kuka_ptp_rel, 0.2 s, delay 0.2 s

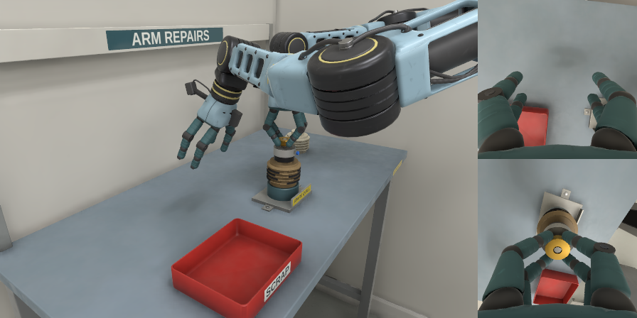R joints 76 -10 -85 50 75 -87 -137, 505 89 162, 0 0 -100, -96 -30 0, 11, tips 19 -13 130, 19 14 130, -19 14 130, -19 -14 130. L joints 56 48 -59 89 -128 75 -49, 603 283 174, 41 4 -91, 9 -100 0, 97, tips 19 57 131, 19 -57 131, -19 -57 131, -19 57 131. Torso joints 831. Base. Camera 129 825 438, 53 -76 -37, -82 -57 -1

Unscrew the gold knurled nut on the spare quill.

R: PTP_REL {A1 -0.04, A2 0.03, A3 0.08, A4 0.04, A5 -0.07, A6 -0.03, A7 -0.01}
R: GRIP(0.2)
R: SET_thumb({thumb_x -0.5, thumb_y -2.5, thumb_z 1.5})
R: SET_index({index_x 1.0, index_y 1.7, index_z 1.8})
R: SET_middle({middle_x 1.0, middle_y 3.0, middle_z 1.9})
R: SET_ring({ring_x 1.0, ring_y -1.6, ring_z 1.7})
L: GRIP(98.0)
